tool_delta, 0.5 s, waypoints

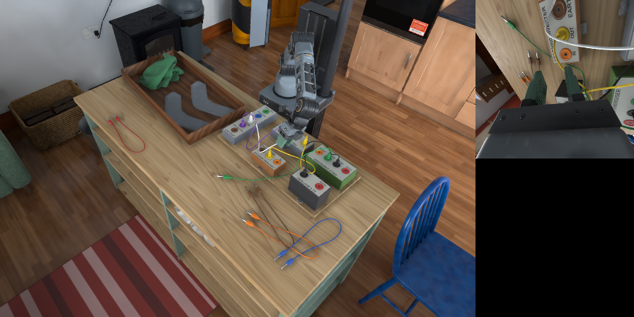R 200 988 982, -37 93 -5, 74 33 58, 34. Base. Camera 1171, 1 74 67, 100 -1 0

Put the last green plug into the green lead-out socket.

R541406581511535446500 B500500500
